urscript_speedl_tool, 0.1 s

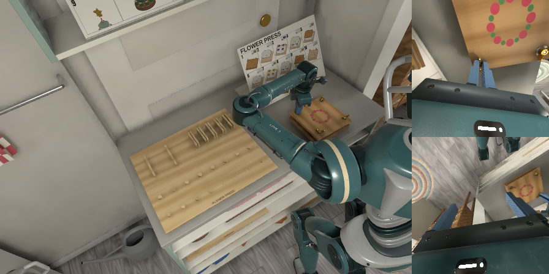R 642 658 695, 0 100 0, -99 0 -16, 110. L 287 905 810, -1 100 0, 6 0 -100, 8. Base. Camera 980, -10 79 61, 99 12 0

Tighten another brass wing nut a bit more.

speedl(in_tool([0.000, 0.000, 0.000, 0.00, 0.00, 0.00]), a=5) # right
rq_move(0) # right
speedl(in_tool([-0.029, 0.004, -0.057, 0.04, -0.11, -4.27]), a=5) # left
rq_move(241) # left
set_base([0.000, 0.000, 0.00])
